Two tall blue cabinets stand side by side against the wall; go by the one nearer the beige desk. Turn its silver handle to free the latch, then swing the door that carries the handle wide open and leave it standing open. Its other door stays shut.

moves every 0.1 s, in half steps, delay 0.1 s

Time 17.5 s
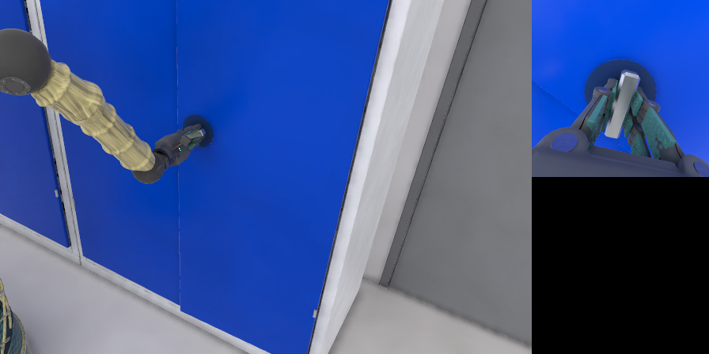C534 R458679567541501591536592483021e393586449

R484500470516492534500
R475498446508488518500e494502441
R472498425506482513500e488496433
R472498412504480509500
R475498404503478505500
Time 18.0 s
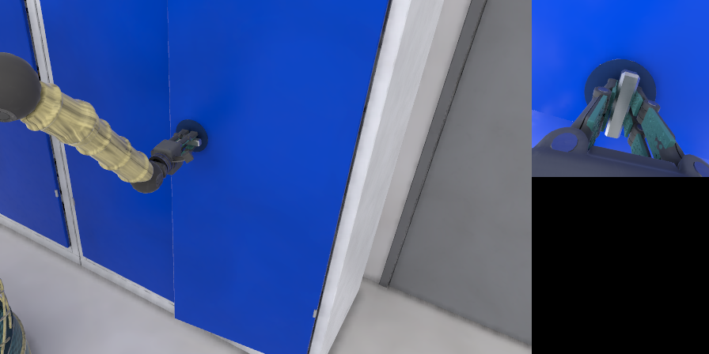C534 R454679556532500595505600498021e393590432

R479498397501478502500
R483498393500476500500
R490496392500476500500
R495496394500476500500
R501496394500476500500e488502466
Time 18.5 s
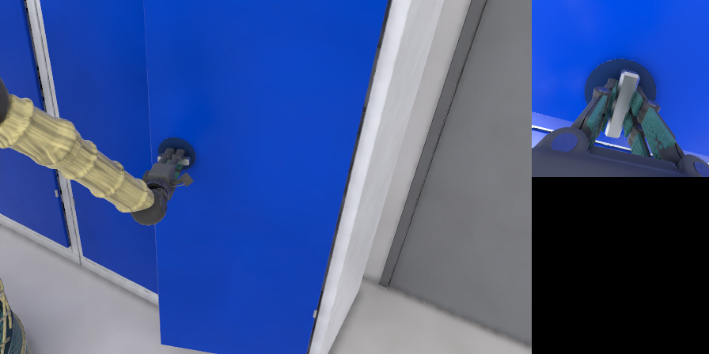C534 R449679527508500600503600499021e388587416

R507496393500476500500e494510468
R514496392500476500500e498514477
R519496394502476499500e503520483
R525496398502476499500e508530485
R531494397500476500500e513536490
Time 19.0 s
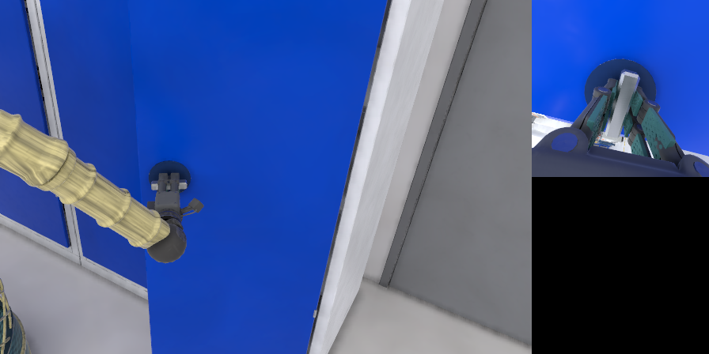C534 R452679497483500598504600500021e387590408

R539494398500476500500e517544494
R544494400500476500500e522554499
R545494411502480499500
R542494425502484499500
R535494446500486500500
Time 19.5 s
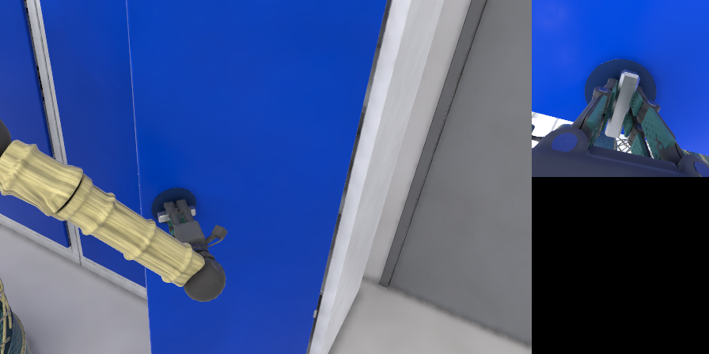C534 R462679468459500591503600501021e392603407

R526494466500490500500
R517494483500496500500
hold
hold
hold
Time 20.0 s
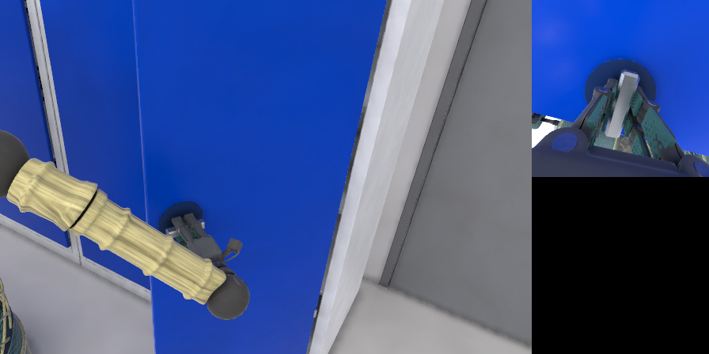C534 R467680458450500587503600501021e395612410

hold
R506494495502502499535
R508494483
R509494463500508500500e490506469
R502498444500516500500
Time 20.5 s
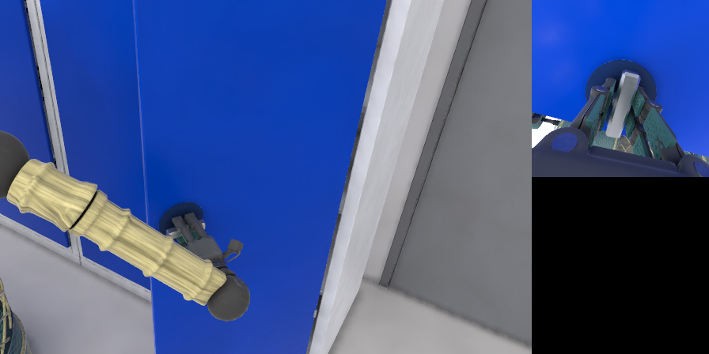C534 R468679456451500587503600502035e395613409

R487498435502526499500
R471498438500534500500
R453496451499536498500
R438496463499536498500e422434408
R431498479500536500500e420430423
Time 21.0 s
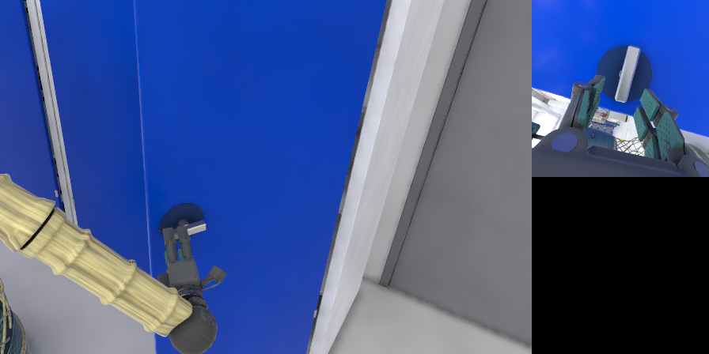C534 R463679441474500597503600501056e384604390

R428498492498534501500e432426452
R429498509497534499500e434426467
R427498523497536499500e430438460
R430496535499534498500e431452457
R437496545500534500500e438464461
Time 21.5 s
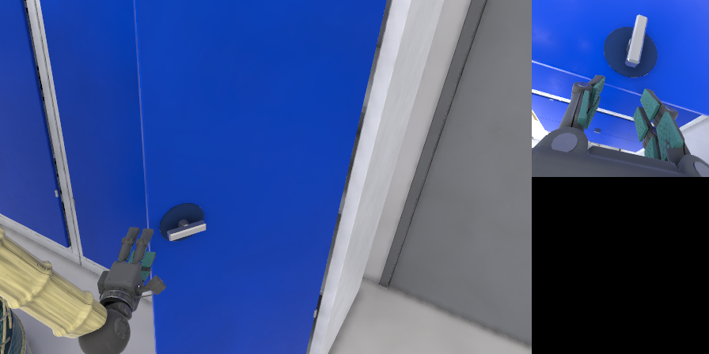C534 R445679440509500600503600500056e364585374

R451502551498536501500e445474466
R461502558498536501500e454486468
R472498568500532500500e470500474
R483498576500528500500e486512480
R509500582498526501500e507522490
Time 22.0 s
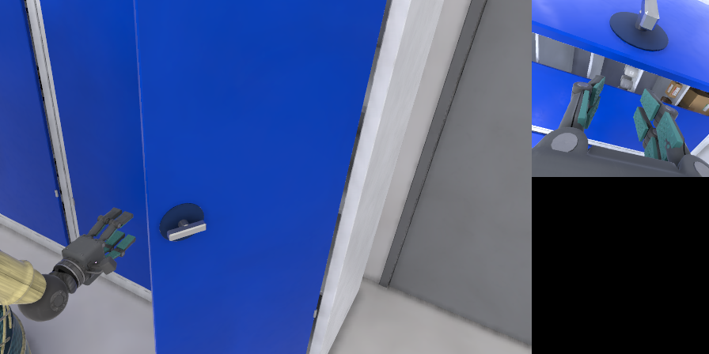C534 R432679454541500591503600499056e350580365

R535500579498524501500e529526506
R551500547500518500500e534520515
R555500510500512500500e524512513
R548498484499508498500
R537498472499508498500
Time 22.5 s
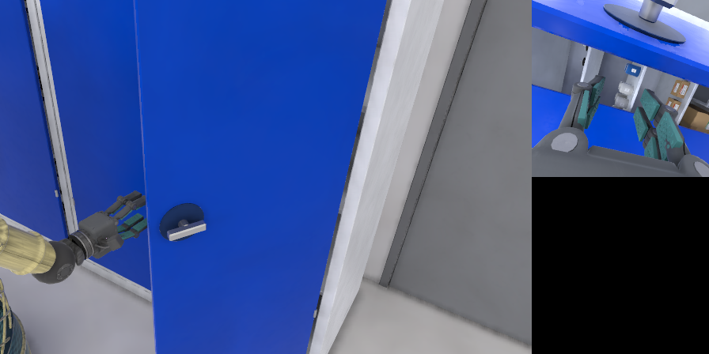C534 R440679469558500582502600498056e355586365

R531498463500506500500
R530498455500506500500
R536498444500506500500
R543500436500506500500
R553500429500506500500e492510488
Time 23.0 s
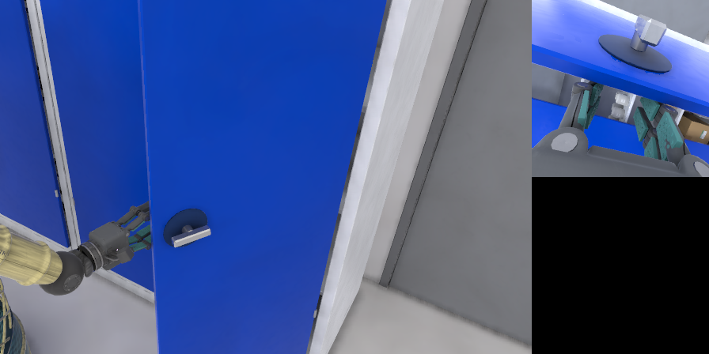C534 R450679458563500578502600498056e354586364

R558500425499506498500
R563500422499508498500
R567498425500508500500
R568498429500508500500
R572498431500510500500e516520501
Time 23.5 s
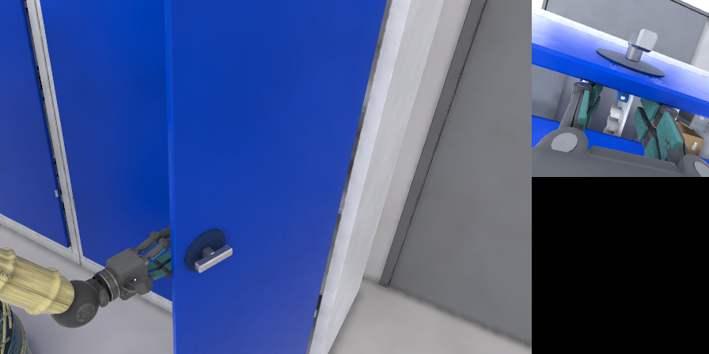C534 R466679438567500574502600497056e354588363

R575498434500510500500e519522502
R578500435500510500500
R580500440500510500500
R583498446500510500500
R585498450499510498500
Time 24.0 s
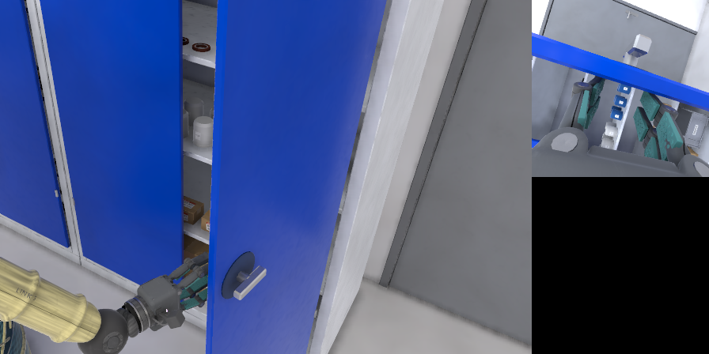C534 R487679419573500569502600497056e361593366

R584498452499510498500
R580498458500510500500
R573498466500508500500e534530526
R559498475500508500500e529530520
R551500481500508500500
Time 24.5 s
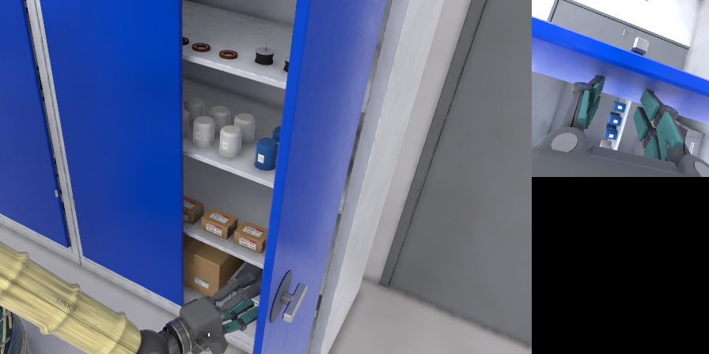C534 R509679407577500564502600497056e372601374

R542498487
R533498491500504500500
R522498494
R512498497
R506498499
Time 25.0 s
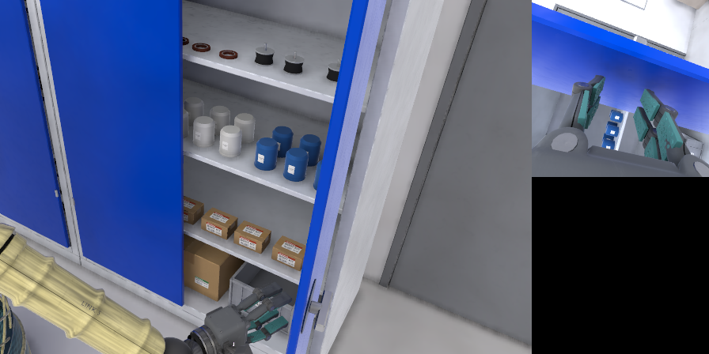C534 R520679403580500561502600497056e378607379

hold
R499498503
hold
hold
hold
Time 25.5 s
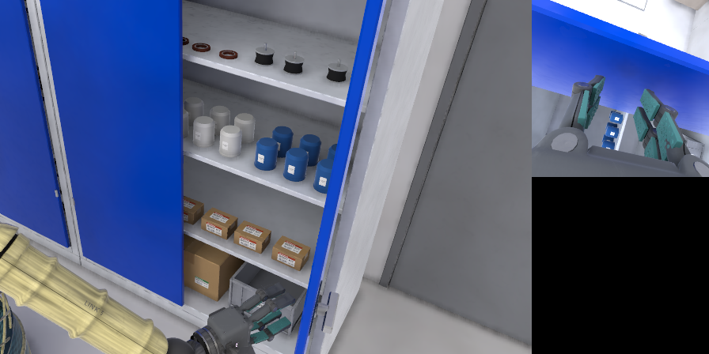C534 R521679403580500560502600497056e379607380

hold
R497496504
hold
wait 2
R479498497500502500540
R455498492500502500540
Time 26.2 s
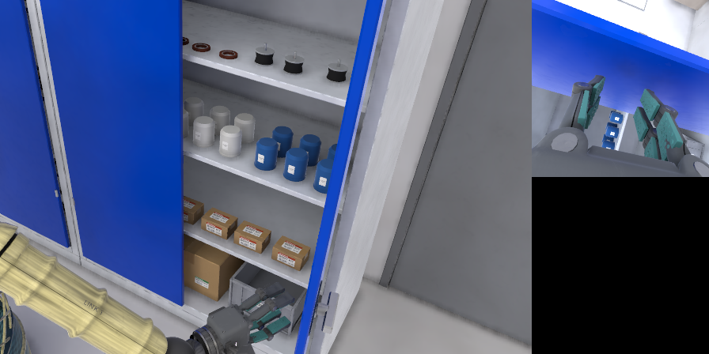C534 R521679403580500560502600497056e378607380

R429496489500500500540
R415496489500498500540e440472442
R411498489500498500540
R413500488500498500540
R422500488500498500540
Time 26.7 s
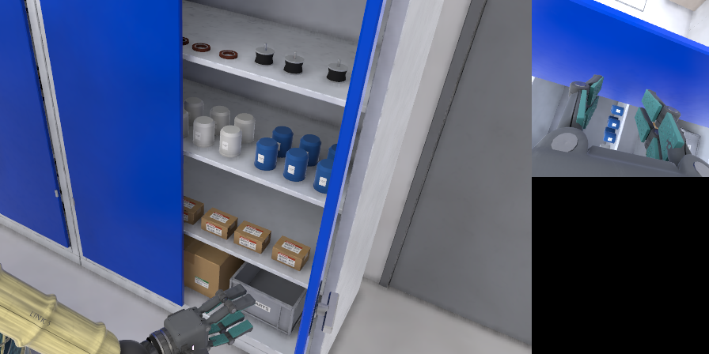C534 R500679399580500559502600497070e365600367

R432498492500500500531e448486460
R450496497
R466496498
R486498502
R495500504
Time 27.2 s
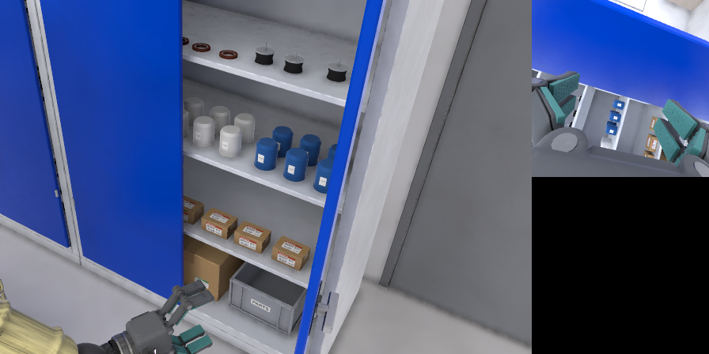C534 R487679396581500559502600497112e353595358

hold
hold
hold
hold
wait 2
R499498503
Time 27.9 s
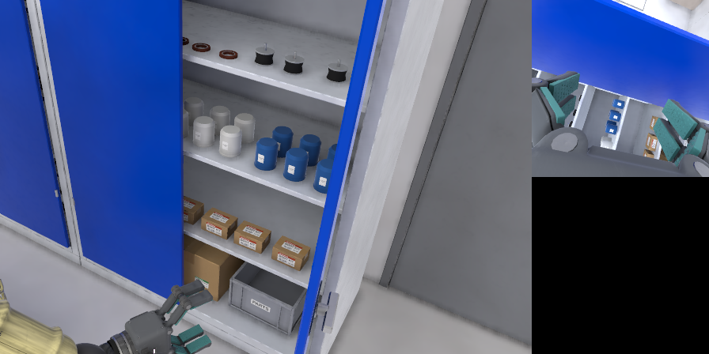C534 R487679397580500559502600497112e353595358

hold
hold
hold
hold
R500500500
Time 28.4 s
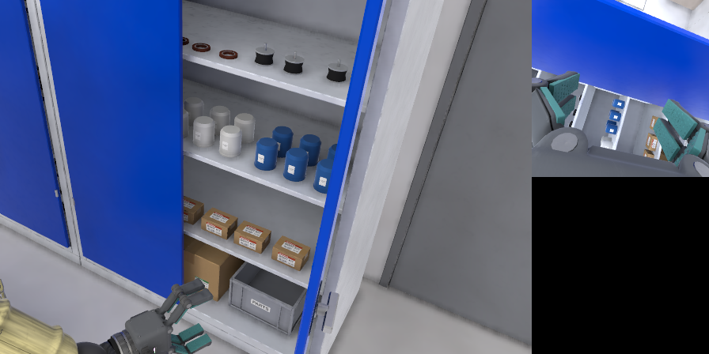C534 R487678397580500560502600497112e353595358

hold
hold
hold
hold
hold
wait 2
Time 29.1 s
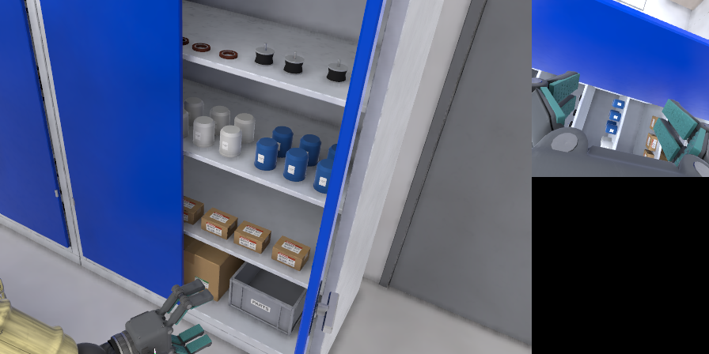C534 R487679397580500560502600497112e353595358

hold
hold
hold
hold
hold
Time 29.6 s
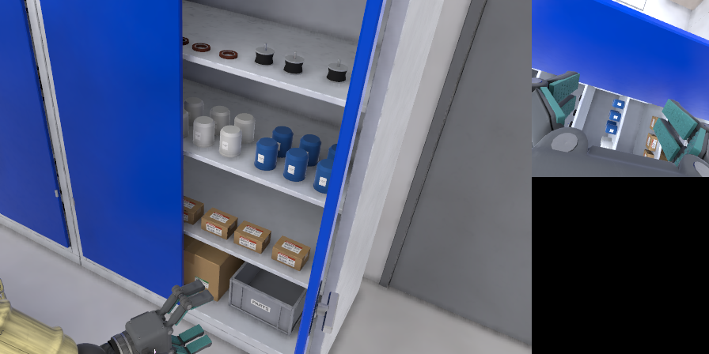C534 R487679397580500560502600497112e353595358

done
